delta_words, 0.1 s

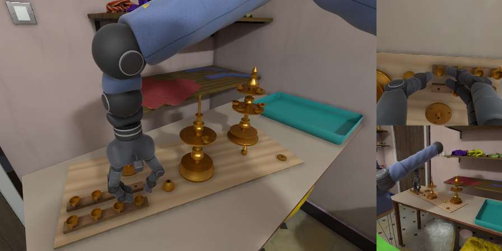R -130 404 359, 0 100 0, -92 0 -38, 29, tips 0 -27 176, 15 25 178, -15 25 178. Camera 478, 1 49 87, 100 -2 0

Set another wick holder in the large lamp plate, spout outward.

R left 1 down 19 near 1 tipaway 0 open 1t500500500i500500500m500500500
